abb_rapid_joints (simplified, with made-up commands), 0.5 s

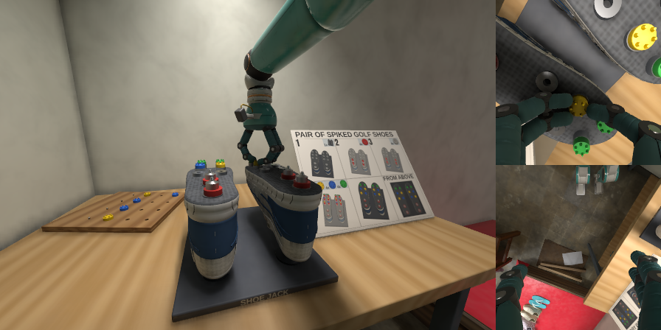R joints 106 60 -48 105 110 -114 -14, 412 -152 347, 0 0 -100, 1 100 0, 126, tips 0 -75 146, 12 74 147, -12 74 147. L joints 121 -7 112 99 83 88 30, 483 348 178, 0 0 -100, -10 99 0, 14, tips 0 18 129, 12 -14 131, -12 -13 130. Torso joints 457. Base. Head 46 11. Camera 171 67 257, 68 70 -19, 72 -70 0
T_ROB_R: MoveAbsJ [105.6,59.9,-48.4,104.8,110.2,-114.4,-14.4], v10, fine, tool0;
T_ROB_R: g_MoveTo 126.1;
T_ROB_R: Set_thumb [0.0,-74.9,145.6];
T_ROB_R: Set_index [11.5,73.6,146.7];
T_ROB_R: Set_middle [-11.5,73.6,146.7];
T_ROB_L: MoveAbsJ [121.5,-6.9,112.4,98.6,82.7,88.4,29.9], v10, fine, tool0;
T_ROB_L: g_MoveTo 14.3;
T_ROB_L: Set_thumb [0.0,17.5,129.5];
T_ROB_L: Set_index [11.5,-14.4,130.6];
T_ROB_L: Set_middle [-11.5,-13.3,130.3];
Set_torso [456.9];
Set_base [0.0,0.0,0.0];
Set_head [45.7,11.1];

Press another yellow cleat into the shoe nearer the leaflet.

T_ROB_R: MoveAbsJ [105.9,59.6,-48.5,104.4,110.1,-114.5,-14.4], v10, fine, tool0;
T_ROB_L: MoveAbsJ [120.4,-7.0,113.0,98.4,83.8,87.6,29.8], v20, fine, tool0;
T_ROB_L: g_MoveTo 0.0;
T_ROB_L: Set_thumb [0.0,-0.5,118.1];
T_ROB_L: Set_index [11.5,1.6,121.6];
T_ROB_L: Set_middle [-11.5,0.7,122.4];
Set_base [0.0,-0.1,0.0];
